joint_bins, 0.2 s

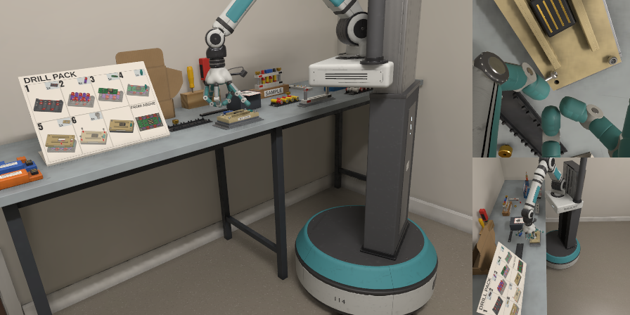R joints -41 34 102 0 44 -37, 468 354 893, 0 0 -100, 22 98 0, 16, tips 0 -16 133, 111 -36 131, 9 13 132, -9 12 133, -113 -37 129. Torso joints 668. Base. Camera -376 1472 1183, 54 -77 -34, -83 -55 -8

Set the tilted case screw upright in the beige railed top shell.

128 129 128 128 127 127 26 128 128 128 128 128 128 128 128 128 128 128 128 128 128 128 128 128 128 128
